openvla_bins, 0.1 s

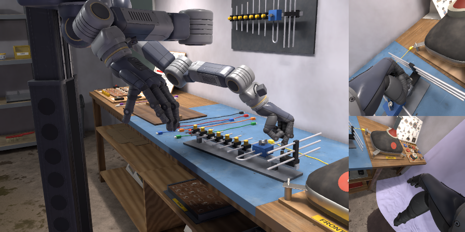R -52 10 738, 3 97 25, 91 8 -41, 96, tips 15 -12 123, 21 106 124, 4 106 125, -13 107 122, -28 104 102. L 323 90 1046, 6 100 4, -99 6 -10, 0, tips 21 -44 80, 18 -48 124, 6 -44 75, -10 -40 66, -23 -39 59. Base. Camera 452, -4 -97 -24

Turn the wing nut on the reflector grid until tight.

128 128 128 128 128 128 255 128 128 128 128 128 128 128 128 128 128 128 128 128 128 128 131 130 132 128 128 128 0 128 128 128 128 128 128 128 128 128 128 128 128 128 128 128 128 128 128
